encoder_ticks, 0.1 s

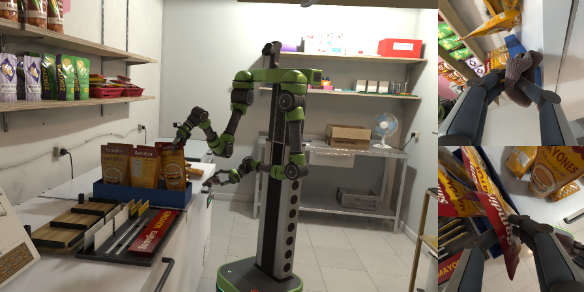R joints -23 25 112 -19 -93 159, 608 -104 1123, 19 -41 -89, -90 -43 0, 0, tips 0 -9 146, 12 4 147, -12 4 148. L joints -80 -17 108 -51 -83 49, 342 -94 940, 93 -37 -7, 10 43 -90, 0, tips 0 11 145, 12 -7 147, -12 -5 147. Torso joints 680. Base. Camera 1457 1576 1477, -55 -82 -17, -83 55 6
1786,2335,3321,1836,988,3860,0,0,-9,146,12,4,147,-12,4,148,1135,1850,3277,1472,1108,2603,0,0,11,145,12,-7,147,-12,-5,147,680,0,0,2048

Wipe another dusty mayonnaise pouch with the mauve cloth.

1797,2326,3336,1842,983,3851,0,0,13,134,12,-12,138,-12,-14,138,1134,1851,3277,1472,1107,2604,0,0,-10,134,12,13,137,-12,13,138,681,0,0,2048
